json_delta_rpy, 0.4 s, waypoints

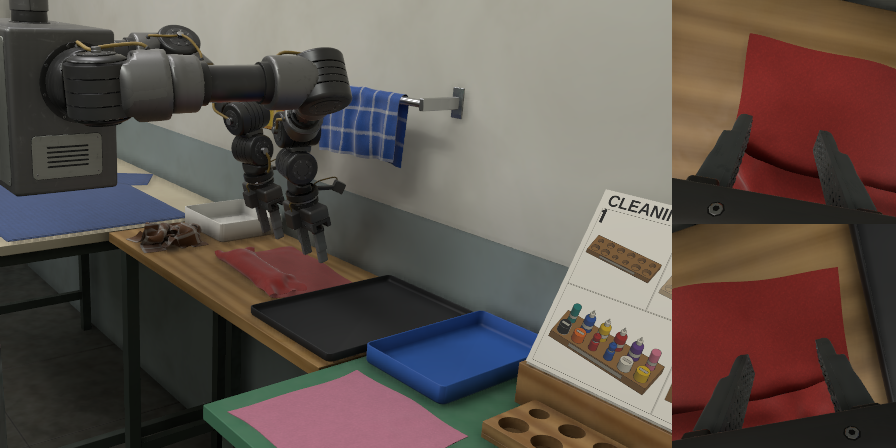R 589 -154 67, 27 -1 -96, -5 -100 0, 52. L 601 31 68, 28 -2 -96, -6 -100 0, 52. Base. Camera -409 -1453 598, 61 75 -27, 78 -62 5

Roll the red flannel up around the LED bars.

{"right": {"position": {"x": 52.5, "y": -20.2, "z": -19.1}, "rotation": {"roll": -0.7, "pitch": -10.2, "yaw": 0.0}}, "left": {"position": {"x": 57.9, "y": 14.2, "z": -18.6}, "rotation": {"roll": -0.4, "pitch": -10.0, "yaw": 0.3}}, "base": {"forward": 0.2, "left": 0.0, "turn_left": 0.0}}
